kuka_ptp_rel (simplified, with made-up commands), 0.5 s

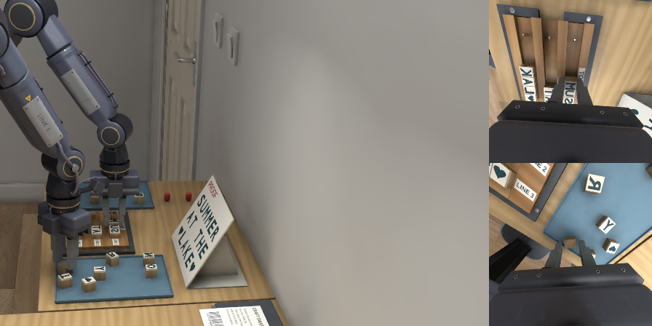R joints -24 44 -10 114 -25 30 -14, 400 -97 37, 0 1 -100, 79 -61 0, 33. L joints -31 53 -27 97 3 38 111, 480 104 38, 0 0 -100, 99 17 0, 23. Torso joints 497. Base. Camera 644 -1494 796, 8 93 -35, 100 -6 8

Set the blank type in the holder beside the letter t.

R: PTP_REL {A1 0.25, A2 1.34, A3 -0.27, A4 -0.13, A5 -0.28, A6 -1.21, A7 0.16}
R: GRIP(3.0)
L: PTP_REL {A1 0.05, A2 1.02, A3 0.25, A4 -0.51, A5 0.27, A6 -0.31, A7 0.22}
L: GRIP(37.9)
